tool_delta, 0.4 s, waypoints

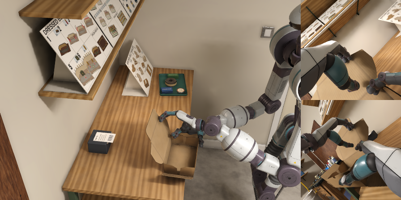R 234 1250 1375, -19 11 -98, -96 -25 16, 119, tips 35 13 157, 30 158 132, 11 163 129. L 95 1147 1402, -74 67 10, 58 70 -41, 84, tips 22 -6 153, 30 -110 155, 6 -110 155. Base. Camera 2149, 0 57 82, 100 0 0

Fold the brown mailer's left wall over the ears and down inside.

R496498500500502504500t500501500m495497503 L490541460500501501519t500508500i500492499m500487499 B500500500
